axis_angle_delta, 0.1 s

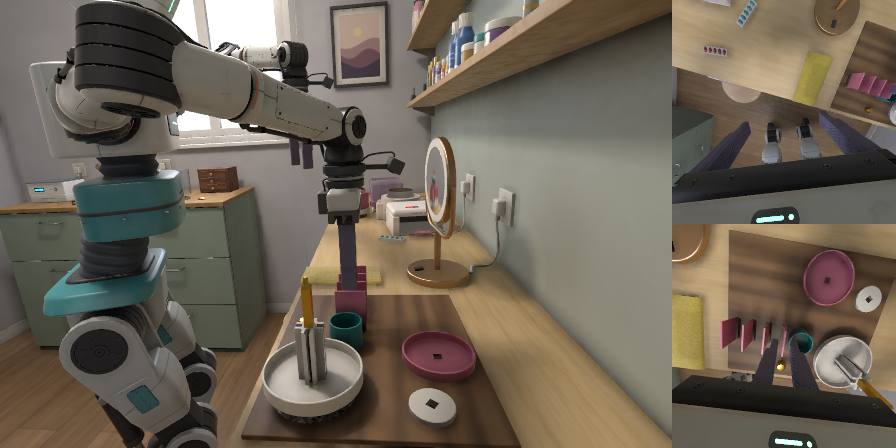R 424 -387 110, 0 0 -100, -42 -91 0, 22. L 440 -12 291, 0 0 -100, 0 -100 0, 128. Base. Camera 228 -921 361, 30 92 -25, 94 -33 -5

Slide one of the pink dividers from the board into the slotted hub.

right position: 0.0 0.0 -2.4
left position: 0.0 0.0 0.0
base: 0.0 0.0 0.0
